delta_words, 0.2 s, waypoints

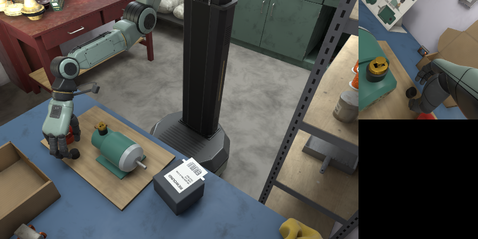R -368 705 595, 0 100 0, -23 0 -97, 55, tips 20 19 149, 31 93 150, 8 93 150, -13 48 80. Base. Camera 771, 0 70 72, 100 0 0

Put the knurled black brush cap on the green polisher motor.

R right 0 tipright 1 open 1t500499500m500500500r500500500 B499500500
